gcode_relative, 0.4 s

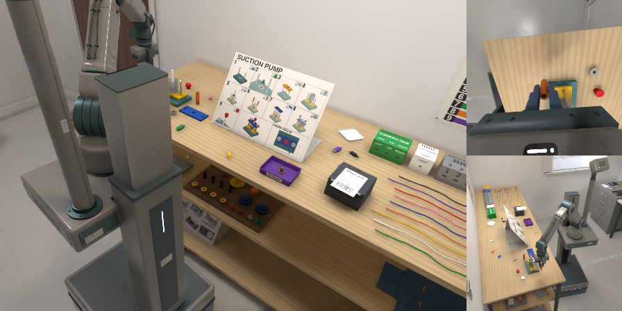R 422 -427 119, 0 1 -100, 10 -99 -1, 16. Base. Camera -739 370 751, 49 -62 -62, -75 -66 7

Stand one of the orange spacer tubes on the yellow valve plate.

G91 G1 X-38.2 Y-51.0 Z56.8 A0.0 B0.0 C0.0 S0.0
